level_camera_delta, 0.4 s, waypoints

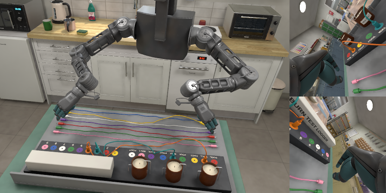R -386 767 865, -52 85 -2, -39 -25 -89, 10, tips 15 29 125, 15 64 126, 6 43 74, -10 40 66. L 339 774 807, 49 87 -10, -19 22 96, 9, tips 15 -29 124, 15 -64 125, 6 -43 75, -10 -40 66. Base. Camera 899, 2 59 81, 100 -3 0

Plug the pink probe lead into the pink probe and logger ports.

R467573505535474538501t500500500i500501500m500500500r500500499 L520567499524521455501t500500500i500500500m500500500r500500500 B500500500
